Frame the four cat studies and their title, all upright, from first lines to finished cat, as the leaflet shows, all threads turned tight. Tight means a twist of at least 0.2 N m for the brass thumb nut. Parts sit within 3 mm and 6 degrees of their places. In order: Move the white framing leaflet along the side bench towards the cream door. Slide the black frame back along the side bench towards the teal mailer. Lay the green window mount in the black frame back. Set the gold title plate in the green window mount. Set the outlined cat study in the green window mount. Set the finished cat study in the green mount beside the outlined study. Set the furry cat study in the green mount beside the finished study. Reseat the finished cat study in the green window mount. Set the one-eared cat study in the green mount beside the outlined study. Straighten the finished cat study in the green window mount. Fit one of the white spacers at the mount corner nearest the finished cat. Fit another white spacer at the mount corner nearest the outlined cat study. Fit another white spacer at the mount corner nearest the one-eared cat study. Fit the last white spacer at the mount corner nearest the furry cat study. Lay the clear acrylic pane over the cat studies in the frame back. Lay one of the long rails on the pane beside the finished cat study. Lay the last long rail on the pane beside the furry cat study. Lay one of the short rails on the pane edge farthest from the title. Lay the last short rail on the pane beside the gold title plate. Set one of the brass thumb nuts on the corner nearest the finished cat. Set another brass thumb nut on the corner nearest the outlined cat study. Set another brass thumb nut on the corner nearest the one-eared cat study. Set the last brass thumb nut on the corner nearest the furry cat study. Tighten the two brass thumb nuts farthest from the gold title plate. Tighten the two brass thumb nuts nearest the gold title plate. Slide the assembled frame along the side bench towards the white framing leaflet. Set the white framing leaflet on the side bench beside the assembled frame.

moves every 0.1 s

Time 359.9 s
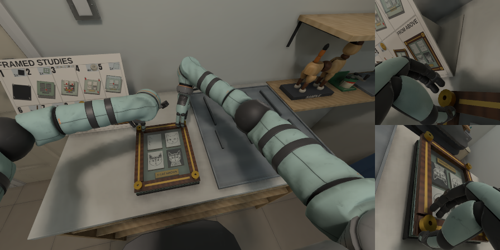C550 R498612353501600500465500406032t513517605i520562606m505562605e545567317 L454612345500600499582500442031t512482604i520438605m505438605e411558291 E488542

R500502498500501501500t500505500i500494500m500495500 L501502498501502499500t501496500i500504500m500505499
R501502498t500505500 L501501498501502499500m500505500
R501501498501502500500t500505500i500494500m500495500 L501500498500502500500t500496500i500504500
R501499498501504500500t500504500i500494500m500495500 L500499499500503500500t500497500i500504500m500504500
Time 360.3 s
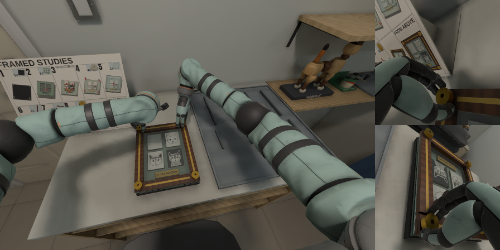C550 R498613353500600501462501407022t513521605i520555606m505556605e546568317 L454613345500600500580499439023t513478604i520442605m505443605e410560291 E488542

R501498498500505500500t500499500i500494500m500495500 L500498499500505500500t500497500i500504500m500505500
R500498498500505500500m500495500 L500498499500506500500t500497500i500504500
R500498498500509500500t500505499i499497499m500499499 L500498499500509500500t500496500i500499500m500499500
R501499499500526500500t501514497i499495498m500497498 L501499498500526500500t500497499i500501499m500502499
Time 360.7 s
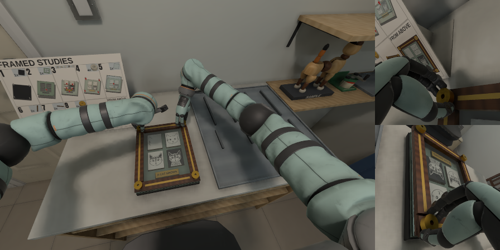C550 R498613353501600500449501414019t512521605i520552606m505553605e549570317 L454613345500600499570499428020t513477605i520443605m505445605e408561290 E488542

R502499499500544500500t502521494i498492497m500494497e541526493 L501499499500544500500t500490497i499505499m500505498
R501498499500553501500t503520494i498491497m500492497 L500498499500552500500t501484495i499510498m500509497
R500498499500554501500t504520494i498490497m499491497 L500498498500554500500t501484495i499510498
R500498499500554501500 L500499498500554499500t501483494i499510497m500510496e473498478
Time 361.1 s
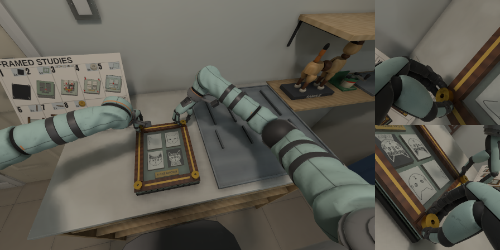C550 R498613353501600500403501475017t512524604i520552606m505554605e568580312 L454613345499600499500499400016t513475604i520445605m505446605e394565280 E488542

R501499499500554501500t503519494e531517484 L500499499500554499500t501484495
R501499499500553501500m500491496 L500498499500554499500
R500499499500553500500 L500498499500554499500
R500499498500553500500e503509494 L500498499500553499500
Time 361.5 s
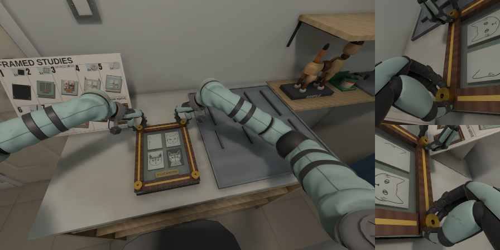C550 R498613353501600499415501552016t512524604i520552606m505554605e579586306 L454613345499600499427499431016t514475604i520445605m505446605e388563275 E488542

R500499498500554500500 L500498499500554500500
R500499499500554500500 L500498499500554500500
R500499499500554499500e470510501 L500498499500554499500
R500499499500554499500 L500498499500554499500
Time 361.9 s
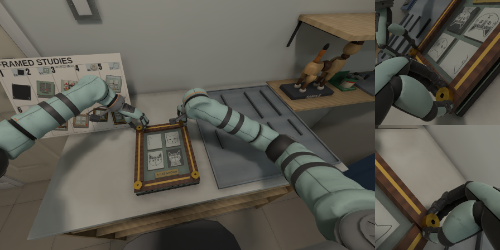C550 R498613353499600499480501598016t512524604i520553606m505554605e573590306 L454613345500600500400500506016t514474604i521445605m505446605e397566282 E488542

R500498499500554499500 L500498499500554500500
R500498498500554498500 L500498499500554501500
R500498499501550498500e429525476 L500498499501550501500e562491526
R499498498501531498500 L500498498501531501500
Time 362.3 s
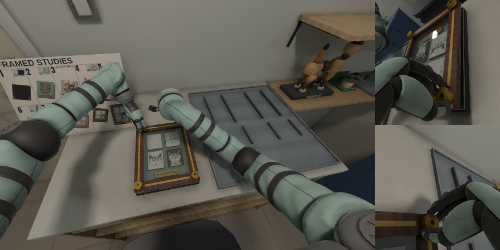C550 R498613353498600500552501585016t512524605i520552606m505554605e548599300 L454613345501600500431501572016t514474604i521445605m505446605e420563294 E488542

L500497497500511501500
L500498498500502502500t499487496i498509498m500508497
Lt499490497i498507498m500507497
Rt503517495m500491497 Lt499489497i498508498
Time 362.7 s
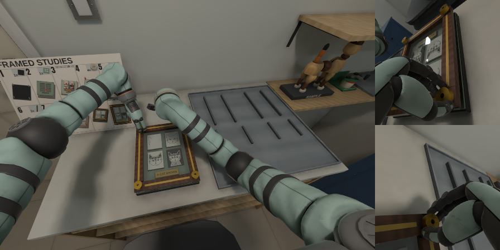C550 R498613353499600500555500583016t512524604i520553606m505554605e543601297 L454613345500600500434500575016t514475604i520445605m505446605e424563295 E488542

Rt502513496i499492497m500493497 Lt499491497i499506498m500506498
R500498497499498499500t501504499i500497499m500497499 L500498497500498500500t500497499i500502499m500502499
R501499497499496499500t500499500i500501500m499500500 L500498497500496500500t500501500i500499500m500499500
R501498497499495500500t500499500i499501500m500501500 L500497497500495500500i500498500
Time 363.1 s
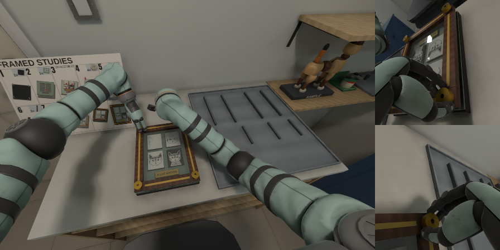C550 R498613353500600500552500585019t513523605i521554606m505555606e544601297 L454613345500600500431500573019t514476604i521444605m505445605e423563295 E488542

R501496497500491500500t499498500i499501500m500502500 L501496497500492500500t500501500i500498500m500498500
R500493498500474500500t499498500i499502500m500502500 L501493497500474500500t500502500i500498500m500498500
R501490499499456500500t500494500i499506500m500505500 L500491498501455500500t500505500i500495500m500494500
R502492498499447500500i500507499m500506499 L500493498501447500500t500506500
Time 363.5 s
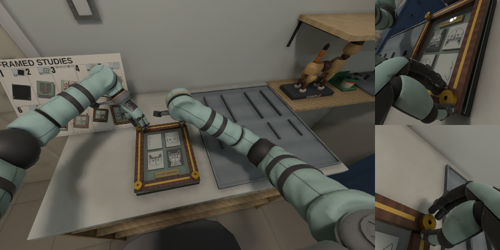C550 R498611353500600499508501600027t512519605i520559606m505559606e559594305 L454611345499600500406499533027t513480604i520440605m505441605e410565289 E488542

R501496498500444500500i500505499m500504500 L500496498500445500500t500504500m501496500
R501498499500444500500 L500498498500445499500
R501498500500445501500i500499500 L500499499501445499500
R501498501499445501500i500499500 L500499499501445499500
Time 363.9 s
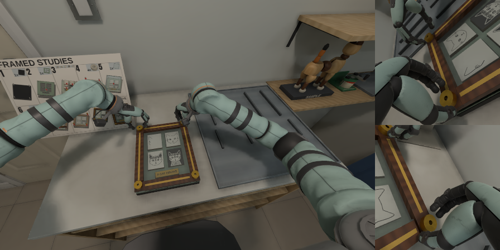C549 R498611353501600500432501573033t513517605i520562605m505562606e578587306 L454611345498600499412498452032t513483604i520438605m506439605e392567278 E488542

R501498501499445501500 L500498498501446499500
R501498500500445501500e494494506 L501498498500447499500
R501498500500445501500 L501498499500446499500
R500498500500446501500 L501498500501445499500
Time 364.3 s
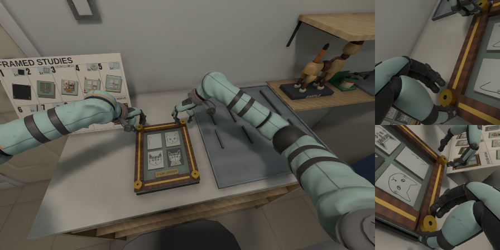C550 R499610353501600500400501499033t513517605i520561605m505562606e576583309 L454610345500600499474499403032t513483604i520438605m506439605e388563276 E488542

R499497500500446501500 L501498500501445500500
R500498499500445500500 L500498500500444500500
R500498499500445500500 L500498499500444501500
R499500499500446500500 L501501499500445501500
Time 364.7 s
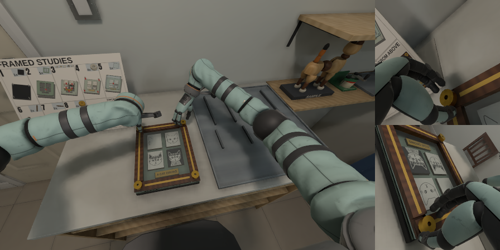C550 R499611353500600500433500426033t513517605i520561605m505562606e560574315 L454611345501600499554499416032t513483604i520438605m506439605e400563285 E488542

R499502498500449500500 L501502499500449501500
R500501498501468499500 L500501499500469502500
R501498498501489499500 L500499498500489502500
R501498497
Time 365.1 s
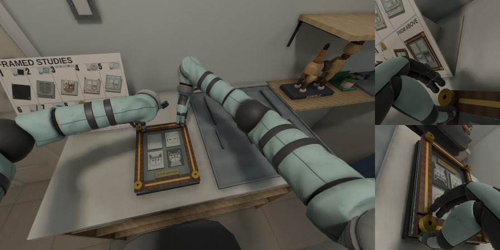C550 R498611353499600500466500406033t513517605i520561605m505562606e545567317 L454612345500600500582500442032t513483604i520438605m506439605e410559291 E488542

hold
L501498499
hold
hold
L501498499
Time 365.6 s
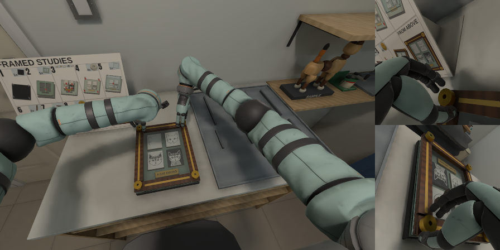C550 R498611353500600500466500406033t513517605i520561605m505562606e545567317 L454611345500600500582500442032t513483604i520438605m506439605e411559291 E488542

L501498499
hold
hold
R500500498500501500500t500505500i500495500m500494500 L499501499500501499500t500495500i500505500m500506500
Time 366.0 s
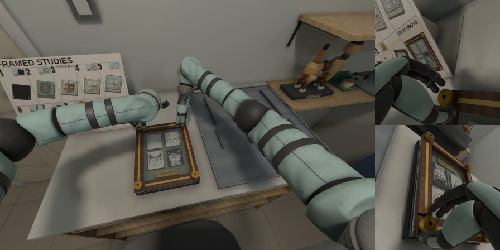C550 R498611353500600500466500406032t513517605i520561605m505562606e545567317 L454611345500600500582500442032t513483604i520438605m506439605e411559291 E488542

R500502499500503499500 L498502499
Rt500505500i500495500m500494500 L499501499500502500500i500505500m500506500
R501500498500502500500t500505500i500495500m500494500 L500500498500503500500t499496500i500505500m500506500
R501499498500504500500t500505500i500495500m500494500 L500499498500503500500t499496500i500505500m500506500
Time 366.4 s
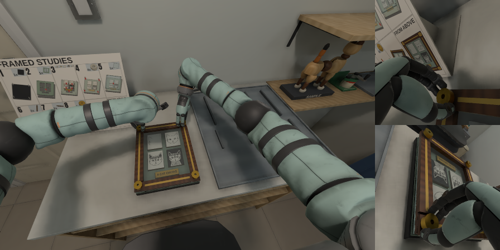C550 R498613353501600500462500408020t513522605i520555605m505554606e545568317 L454613345501600500579499439020t513478604i521444605m506446606e410560291 E488542

R501499498501505500500t500499500i500495500m500494500 L501499499500504500500i500505500m500501500
R501499498501505500500t500503499i500499499m500497498 L501499499500506500500t500497499i499502499m500503498
R501499498500509500500t501511497i499496499m500494497 L501499499500510500500t501490497i499505498m499506497
R501499499500527500500t502519495i499494498m500492496 L501499499500526500500t502483495i498508497m499510496
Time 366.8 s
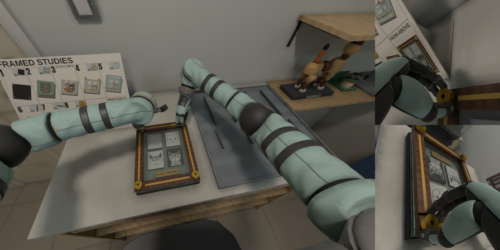C550 R498613353501600500449501414018t512522604i520553605m506553605e549569317 L454613345501600499570499428017t513476604i520445605m505447605e408562289 E488542

R501498499500545500500t503521494i498492498m499491496 L501499499500544500500t502482494i498509497
R502498498500552501500i498491497m499490496e546528488 L500498498500552500500i498510497m500509496
R501498498500553501500 L500498498500554500500
R501498498500554501500i499491497 L500498498500554499500t501483494m500509496
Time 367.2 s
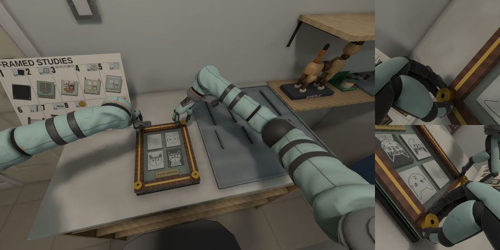C550 R498613353502600500407501465017t511524604i520553605m505553605e568580312 L454613345500600498510499401016t514475604i520445605m505448605e394565280 E488542

R501499498500554501500 L500498498500554499500
R501499498500554501500 L500499498500554499500
R501498498500554500500e515510490 L500499498500554499500
R501498497500554500500 L500498499500553499500
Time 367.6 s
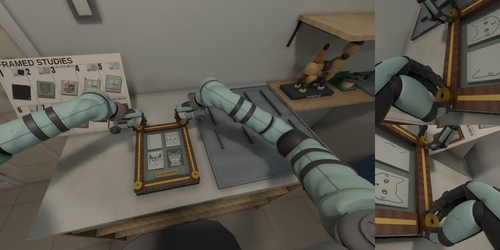C550 R498613353501600499415502553016t512524604i520554605m505553606e580585306 L453613345499600499427498432016t513474604i520445605m505447605e388564275 E488542

R500499497501554500500 L500498499500553499500
R500499498501554500500 L500498498500554499500t500484495m500510496
R499498498500554500500e470511501 L500498498500554500500
R499498498500554500500 L500498498500554500500
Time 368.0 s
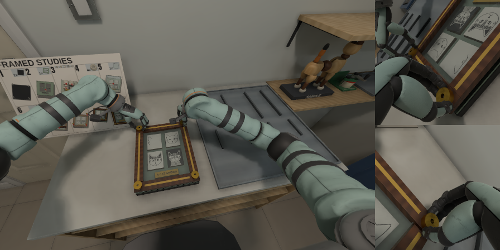C550 R498613353500600498470501595016t512525604i520554605m505553606e573588306 L453613345499600500400499495016t513475604i520445605m505447605e398567282 E488542

R499498498501553499500 L500498498500553500500
R499498498501548499500 L499498499500547500500
R499498498501542499500 L499498499500542501500
R498498498501534499500e443524475 L499498498500534501500
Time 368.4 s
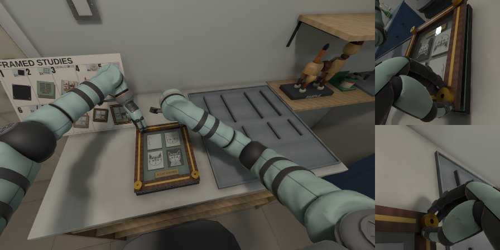C550 R498613353499600499541501591016t512524605i520554605m505553606e553596303 L454613345500600500422500563016t512475604i520445605m505447606e418564293 E488542

R499498498500519499500 L499498498500519501500
hold
R499498498501501499500
hold
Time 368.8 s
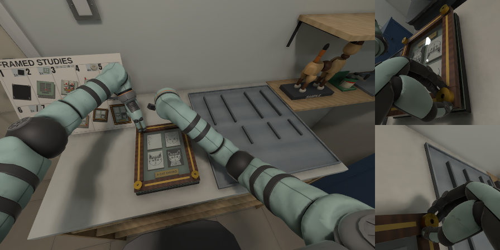C550 R498613353499600500556501583016t512524605i520554605m505553606e543600298 L454613345500600500434500575016t512475604i520445605m505447605e424562295 E488542

hold
hold
R500498498500498500500t503517494m500491496 L499498498501498500500t502485495i499509497m500509496
R500498497500496500500t501508498i499496499m500496498 L500498498501496500500t501493498i500504499m500504498
R500498498500495500500t500499500i500501500m500501500 L500498498500495500500t500501500i500499500m499500500
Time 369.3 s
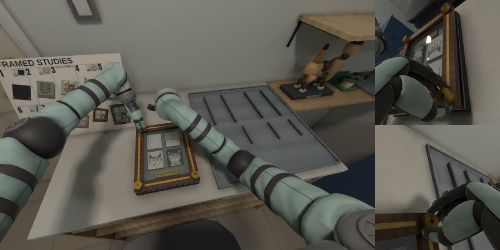C550 R498613353499600500553500585017t513524604i520554605m505553606e544600298 L454613345500600500432500574016t512475604i520445605m506447606e422562295 E488542

R500497498500492500500 L500496498500491500500m500499500
R501493498500475500500t499498500i500501500m500501500 L500493498500473501500t500502500i499498500m500498500
R501490498499456500500t499498500i500501500m500502500 L499491498500455501500t500502500i500498500m500498500
R501492498499447500500t500496500i500503500m500503500 L499492497500447500500t500503500i500496500m500496500
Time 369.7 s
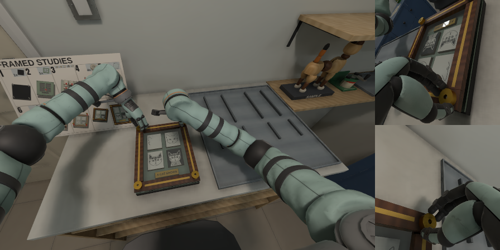C550 R498611353500600499518500598021t512522605i521557606m505555606e560593305 L454611345498600500410498543021t512478604i520443605m505444606e410564290 E488542

R500495498500445501500t500494500i500506499m500507499 L499496497501445499500t501505500i500495500m500493500e453506471
R500497499500445501500i500505500 L500498498501445499500m500495499e460500472
R501497500500445501500t500497500 L501498499501445499500i500498500
R502498501500445501500m500501500e517494499 L501499499501445499500m500499500
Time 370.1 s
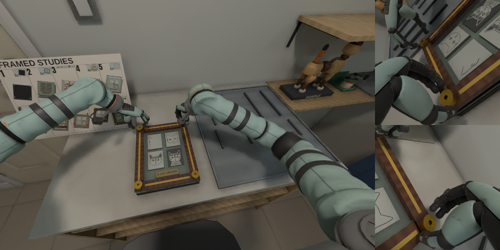C549 R498611353501600499440501580032t512517605i521562606m505562605e578587307 L454611345498600499407498462031t513482604i520438605m505439605e392564279 E488542

R502498501500445501500 L501499498501445499500
R501498501499445501500 L501498498501446499500
R500498501499446501500 L501498499500446499500
R500498500500446501500 L501498500500445499500
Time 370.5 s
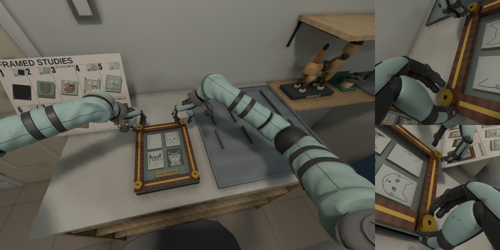C550 R499611353501600499401501510033t512517605i521562606m505562605e576583309 L454611345499600498465498407031t513482604i520438605m505438606e388559277 E488542

R500498499500445501500 L501498500501445500500
R500498499500445500500 L500498499501445500500
R500498499500445500500 L500499499500445500500
R499500498500446500500 L500501499500445501500
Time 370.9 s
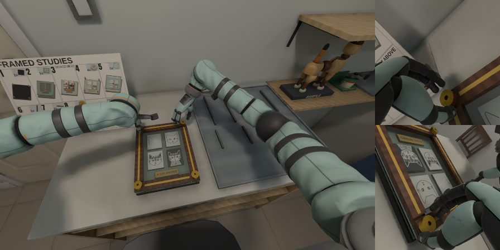C550 R499611353500600500426500433033t512517605i521562606m505562605e560574316 L454611345502600499545498411032t513482604i520438605m505438606e399558285 E488542

R499502498501450500500 L501502499500449502500
R500501498501468500500 L501500499500468501500
L500498498500488501500
L500498498
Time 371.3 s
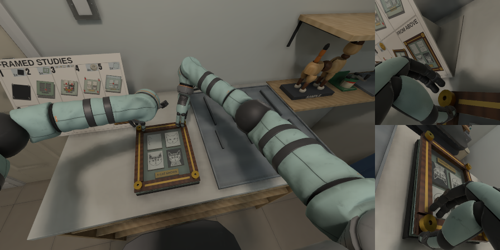C550 R498612353499600500466500406033t512517605i521562606m505562605e545567317 L454611345501600500582500443032t513482604i520438605m505438606e410555292 E488542

hold
Rt500504500i499496500m500497500 L501499499t500498500i500503500m500503500
R500500498500501499500t500506500i499494500m500495500 L501501498499501500500t500496500i500505500m500506500
R500501498500502499500i500494500 L501503498499502500500i500505500
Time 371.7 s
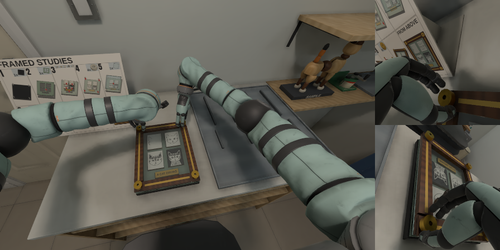C550 R498612353500600500465500406027t512519605i520559606m505559605e545567317 L454612345500600500582499442028t513481604i520441605m505441606e411555292 E488542

R501501498500502499500t500505500i500494500m500495500 L500502498500503501500t500496500i500505500m500506500
R501500498500502500500t500505500i500494500m500495500 L500500498500503501500t500497501i500505500m500506500
R501499498500503500500t501500500i500494500m500495500 L500499498500503500500t500497501i500505500m500506500
R501499498501505500500i500498500m500495500 L501499499500504499500t500496500i500500499m500501499
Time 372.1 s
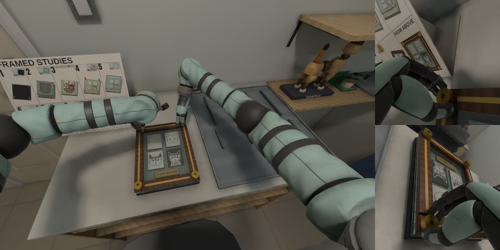C550 R498613353501600500462500408019t512522605i520554606m505554606e546568317 L454613345500600499579500439020t513478605i520445606m505446606e410556291 E488542

R501499498501506500500t501508498i499495498m500497499 L501499499500506500500t500496499i500503499m500503498
R501499499500510500500t502517495i499492497m500495497 L501499499500510500500t501489497i499507498m500507497
R501499499500526500500t502520494i499491497m500494497 L501499499500526500500t501484494i498511497m500510496
R501498499500544500500t502515496i499493498m500495498 L501499499500544500500t501482494i498511497m500510496
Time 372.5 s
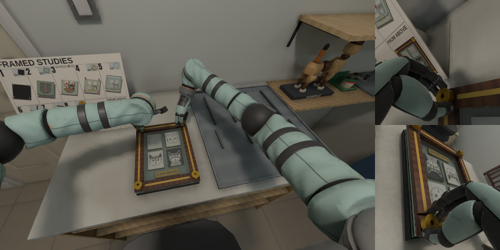C550 R498613353502600500442501418017t511523604i521553606m505553605e553571316 L454613345500600499564499423017t513476604i520446605m505447605e405559289 E488542

R501498498500552500500t503515496i498492498m500495498e546528488 L501499498500552500500
R501498498500554501500t504517495i498491497m500494497 L501498498500554499500t502483494
R502498499500555501500t505519494m500493497 L501498498500554499500
R502498498500554501500t505520493i498490496m499492496 L501499498500554500500
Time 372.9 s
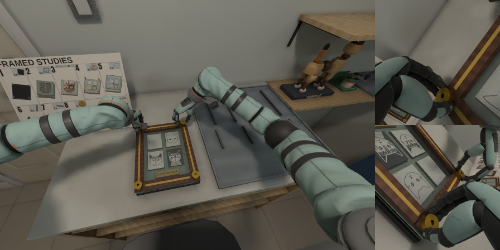C550 R499613353502600499401502485017t511524604i521553606m506554605e573581310 L454613345499600499490499401016t513475604i520445605m506447605e391562278 E488542

R501498498500554501500e525512486 L501499498500554500500
R501499498500554501500t505519494 L501499498500554499500
R501498498501554500500 L501499498500554499500
R501498498501554500500e494508498 L501499498500554499500
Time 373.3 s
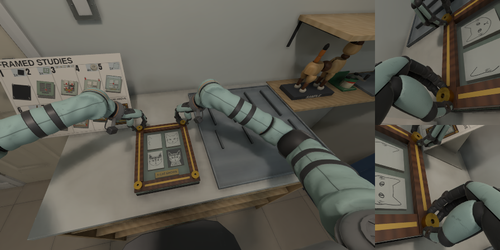C550 R498613353501600498421502561016t512525604i521554606m504554605e580585306 L454613345499600500420499439016t513475604i520445605m506447605e388561276 E488542

R500498498500554500500 L501499498499554500500
R500498498500554500500t504517494i497487496 L501499498499554500500
R500498498501554500500 L501499498500554500500
R500498498501553500500 L500498498500552500500
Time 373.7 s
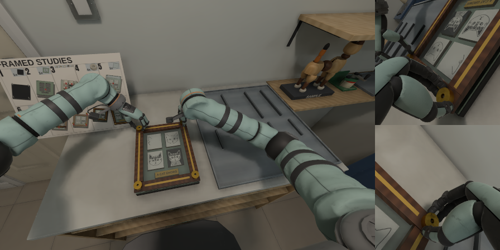C550 R498613353499600498480502598016t513525604i520554606m504554604e570589307 L454613345500600500400500506016t513475604i520446605m506447605e402565285 E488542

R500498498501544499500e455515495 L500498498500544501500
R500498498501535499500 L500498498501536501500
R499498497500532499500e463508493 L500498498501532501500
R499498497500524499500t501518494m501494498e479493504 L499498498500523501500
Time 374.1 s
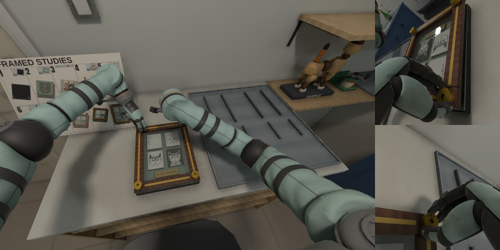C550 R498613353498600499542501591016t514525604i520554606m504553604e552595304 L454613345501600501423500564016t513476604i520446605m506447605e419562294 E488542

R499498498500511499500 L499498498500511501500
hold
Rt501516495i498488496
Rt501514496i499489497m500494498
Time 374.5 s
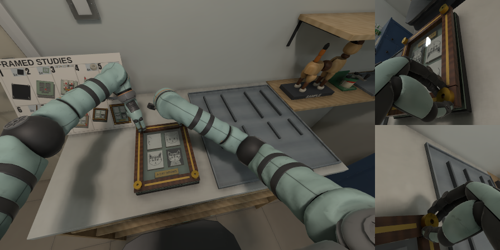C550 R498613353499600499555501583016t513524604i520554606m505553605e551592305 L454613345501600500435500576016t513476604i520446605m506447605e423561295 E488542

R500498497500499500500t501507498i499494498m500497499 L499498498500498501500t501491498i500505499m499505499
R500498497500497500500t500501500i499500500m500499500 L500498497500496501500t500501500i500501500m500501500
R500498497500496500500t500499500i499501500m500501500 L500498497500495500500i500499500m500499500
R500497497500495500500t500499500i500502500m500502500 L499498497500495500500t500501500i499498500m500498500e498505498
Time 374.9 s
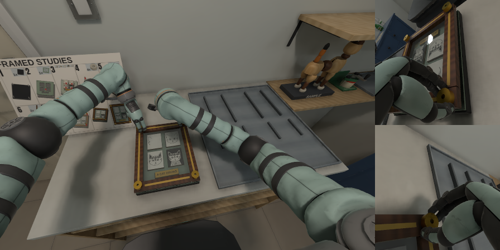C550 R498613353499600500552501586020t513523605i520556606m505554605e552592306 L454613345500600500431500572020t513478604i520445606m506446606e421562295 E488542

R501495498500484500500t500498500i500502500m500503500 L500495498500484500500t500501500i500497500m500497500
R501491498500465500500t500497500i500502500m500503500 L500492498501464500500t501502500i500497500m500497500
R500490498500451500500t500494500i500506499m500506500 L500491497501450500500t500506500i500495500m500493500
R500493498500445501500t500495500i500505499 L499494497500446500500t500505500
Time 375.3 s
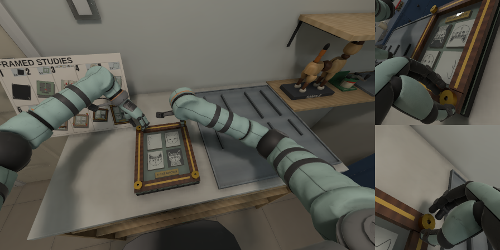C550 R498610352500600499498501600028t513519604i520560606m505559605e566588308 L454611345499600501403499524028t513481604i520440606m506441606e406565288 E488542

R501496499500444501500i500503499 L500497498500445499500t500503500
R501498500500445501500 L501499499501445499500
R501498500500446501500 L501499499501445499500
R501498500500446501500 L501498499500445499500
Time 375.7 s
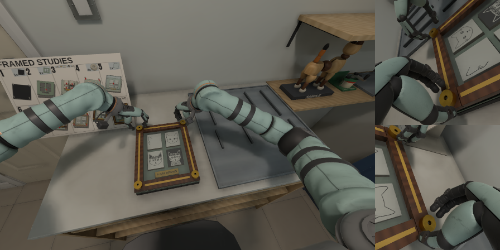C550 R498610353501600499432501573032t513517604i520562605m505562605e580583307 L454611345498600500412498453032t513483604i520439606m506438606e390565277 E488542

R501498500499446501500 L501498498500446499500
R501498500499445501500 L501498498501446499500
R500498500500445501500 L501498499501445499500
R500498500500445501500 L501498500501445499500
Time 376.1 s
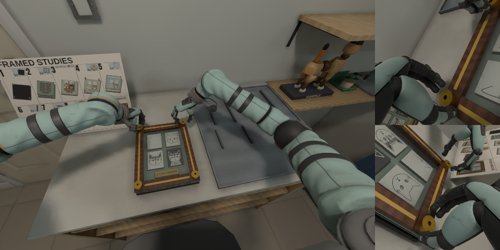C550 R499610353501600499400501500032t513517604i520562605m505562605e576580311 L454611345499600499474499403032t513483604i520439606m505438606e389561277 E488542

R500498499500446500500 L501499500500445500500
R499498499500446500500 L501498500500445501500
R500499499500445500500 L500499499500445501500
R500501498500445500500 L500502499500445501500e542487527
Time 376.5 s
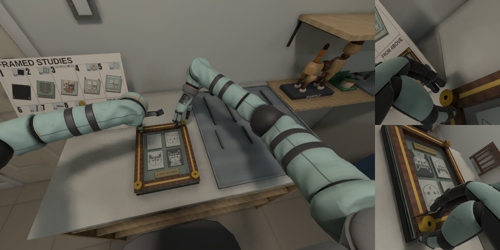C550 R499611353500600499441500420032t513517604i520562605m505562605e557571317 L454611345501600499562499421032t513483604i520439606m505438606e402561286 E488542

R499501498501458500500 L500502499500457502500
R500499498501480499500 L500499498500479502500
R501499497
R501498497501499499500
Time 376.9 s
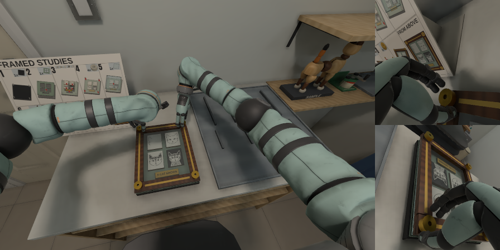C550 R498612353501600500465500406032t513517604i520562605m505562605e545566317 L454612345500600500582500442032t513483604i520439606m505438606e411556292 E488542

hold
hold
R500501499500502500500t500506500i500496500m500495500 L500501500500501499500t500494500i500506500m500506500
R500503499 L500502500500502499500
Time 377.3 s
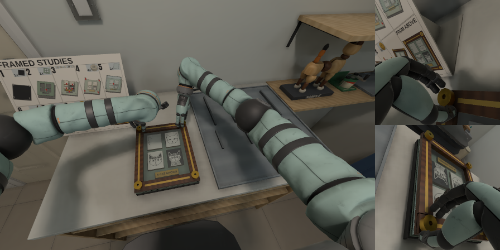C550 R498612353501600500465501406031t513518604i520561605m505561605e545566317 L454612345500600499581500442030t513482604i520440606m505439606e411557292 E488542

R500502499500502501500m500495500 L500501499500502500500i500506500m500506500
R500500498500503501500t500505500i500496500m500495500 L500500498500503500500t500495500i500506500m500506500
R501499498500504500500t500504500m500495500 L501499499500503500500i500506500m500506500
R501498498500504500500t500499500i500496500m500495500 L501499499500504500500t499500500i500502499m500502499
